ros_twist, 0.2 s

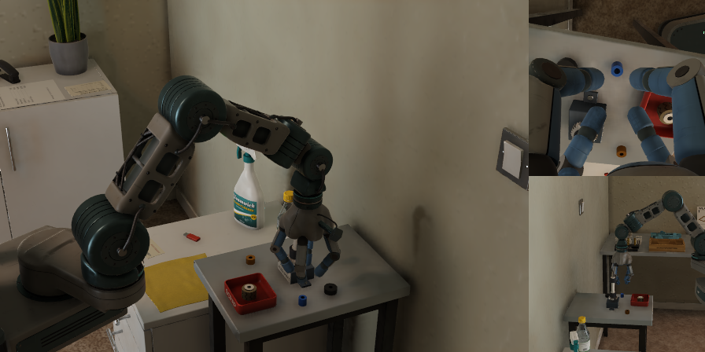R 482 -275 97, -1 0 -100, -56 83 1, 42, tips 0 -31 157, 31 0 157, 0 30 157, -30 0 157. Base. Camera -509 -1151 1028, 62 63 -47, 71 -70 1

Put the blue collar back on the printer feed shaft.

twist: {linear: {x: -0.003, y: 0.000, z: -0.152}, angular: {x: 0.00, y: -0.02, z: -0.03}}
gripper: {position: 0.043}
thumb: {thumb_x: 0.000, thumb_y: 0.000, thumb_z: 0.000}
index: {index_x: 0.000, index_y: 0.000, index_z: 0.000}
middle: {middle_x: 0.000, middle_y: 0.000, middle_z: 0.000}
ring: {ring_x: 0.000, ring_y: 0.000, ring_z: 0.000}
cmd_vel: {linear: {x: 0.000, y: 0.000}, angular: {z: 0.00}}
